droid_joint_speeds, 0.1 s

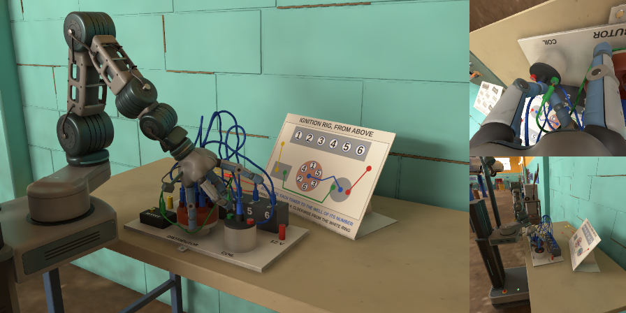R joints -31 118 6 138 -22 5 -118, 346 -287 114, 40 -45 -80, 77 63 3, 7, tips 0 -12 156, 110 0 150, 0 14 157, -98 0 156. Torso joints 574. Base. Camera -454 -994 529, 73 62 -27, 64 -77 -2

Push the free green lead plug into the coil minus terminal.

[0.03, -0.10, 0.10, -0.04, 0.04, -0.07, 0.03, 1.00, 0.000, 0.000, 0.000, 0.000, 0.000, 0.000, 0.000, 0.000, 0.000, 0.000, 0.000, 0.000, 0.000, 0.000, 0.000, 0.00]
